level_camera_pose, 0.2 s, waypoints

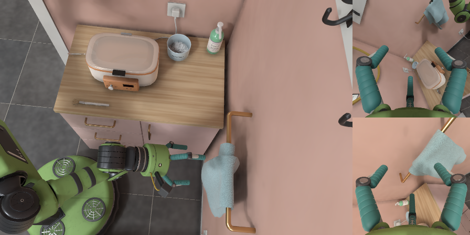R 95 735 165, 91 40 5, -15 46 -88, 102. L -419 574 559, 94 28 -21, -31 38 -87, 102. Camera 1396, 6 92 38, 100 -7 0
R524684291591540505485546412102 L395644390594528479469538413102

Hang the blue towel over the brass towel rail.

done
